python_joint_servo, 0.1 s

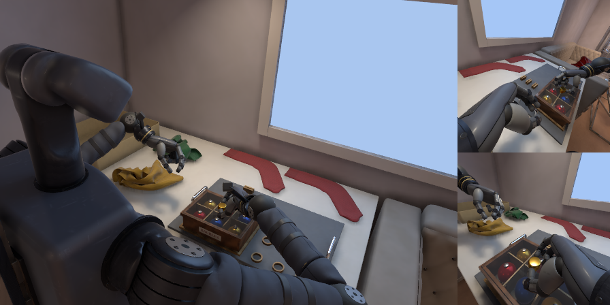R joints 57 44 -73 110 62 -34 49, 506 -1 866, -14 60 -79, 89 42 17, 14, tips 18 26 107, 17 66 108, 6 45 63, -10 43 56, -22 41 51. L joints 31 43 -13 97 96 -80 12, 506 201 929, -36 -65 -67, -88 48 1, 13, tips 15 -33 124, 24 -61 125, 7 -61 125, -10 -40 66, -21 -39 60. Torso joints 623. Base. Camera -157 -460 1522, 73 49 -49, 58 -81 6
right.servo_j([1.003, 0.760, -1.277, 1.914, 1.090, -0.586, 0.851])
right.gripper.move(0.014)
right.move_thumb(0.018, 0.026, 0.107)
right.move_index(0.017, 0.066, 0.108)
right.move_middle(0.006, 0.045, 0.063)
right.move_ring(-0.010, 0.043, 0.056)
right.move_little(-0.022, 0.041, 0.051)
left.servo_j([0.533, 0.754, -0.219, 1.693, 1.678, -1.401, 0.204])
left.gripper.move(0.013)
left.move_thumb(0.015, -0.033, 0.124)
left.move_index(0.024, -0.061, 0.125)
left.move_middle(0.007, -0.061, 0.125)
left.move_ring(-0.010, -0.040, 0.066)
left.move_little(-0.021, -0.039, 0.060)
torso.move(0.623)
base.move(0.000, 0.000, 0.000)

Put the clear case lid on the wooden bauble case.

right.servo_j([1.003, 0.760, -1.277, 1.913, 1.089, -0.587, 0.852])
right.gripper.move(0.020)
right.move_thumb(0.017, 0.021, 0.108)
right.move_index(0.016, 0.070, 0.108)
right.move_middle(0.006, 0.045, 0.062)
right.move_little(-0.021, 0.040, 0.052)
left.move_little(-0.022, -0.039, 0.059)
